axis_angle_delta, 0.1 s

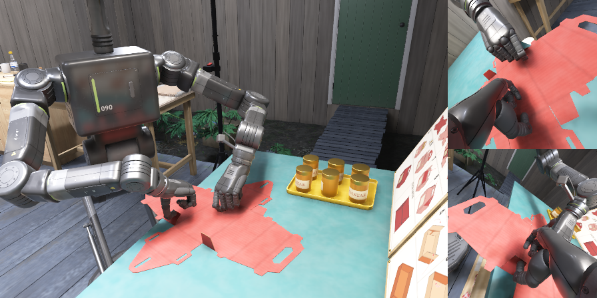R 424 32 18, -3 10 -99, -24 96 11, 17, tips 17 25 106, 17 70 108, 6 44 75, -10 40 66, -21 39 60. L 461 173 0, -3 11 -99, -26 96 11, 18, tips 17 -24 106, 17 -70 108, 6 -43 74, -10 -40 66, -21 -39 60. Base. Camera 1172 -270 554, -78 48 -40, 54 84 -5

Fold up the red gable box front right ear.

right position: -0.2 0.8 -1.3; rotation: 0.90 -0.41 -0.10 0.1; gripper: 1.9; thumb: 0.0 -0.2 0.1; index: -0.1 0.0 0.1; middle: 0.0 0.0 0.0; ring: 0.0 0.0 -0.1; little: 0.0 0.0 0.0
left position: -0.1 0.1 -1.0; rotation: 0.88 0.46 0.10 1.5; gripper: 2.5; thumb: 0.0 0.0 0.0; index: -0.3 -1.4 0.6; middle: 0.0 0.0 0.0; ring: 0.0 0.0 -0.1; little: 0.0 0.0 0.0
base: 0.0 0.0 0.0
